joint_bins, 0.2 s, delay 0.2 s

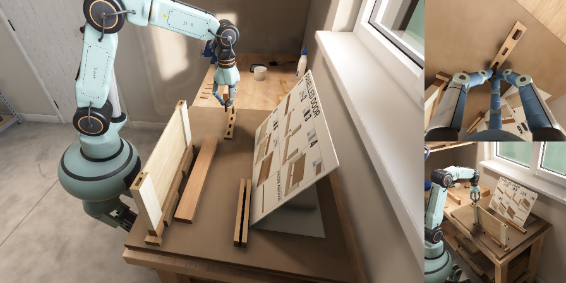R joints -20 10 92 -3 67 21, 437 157 153, 1 1 -100, 100 1 1, 4, tips 0 -14 146, 7 5 146, -7 5 145. Torso joints 199. Base. Camera 552 -620 628, -18 74 -65, 98 19 -5

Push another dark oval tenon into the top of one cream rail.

141 110 131 130 143 111 0 128 128 128 129 127 128 127 128 129 128 128 128 128
